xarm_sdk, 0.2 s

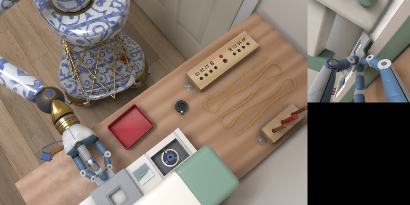R 684 -84 85, 96 27 -2, -3 1 -100, 0, tips 0 -8 145, 6 6 144, -4 6 145. Base. Camera 754 21 747, -29 12 -95, 38 92 0
arm.set_servo_cartesian([683.8, -83.7, 84.9, -91.3, 0.8, -74.2])
arm.set_gripper_position(0)
arm.move_thumb(0.0, -7.8, 145.2)
arm.move_index(5.9, 6.1, 143.8)
arm.move_middle(-3.8, 6.0, 145.5)
base.move(0.0, 0.0, 0.0)

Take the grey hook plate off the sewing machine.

arm.set_servo_cartesian([685.8, -84.8, 77.2, -91.9, 0.8, -74.3])
arm.set_gripper_position(304)
arm.move_thumb(1.0, 27.2, 116.2)
arm.move_index(-30.1, -16.9, 101.8)
arm.move_middle(30.4, -23.8, 99.5)
base.move(0.2, 0.0, 0.0)
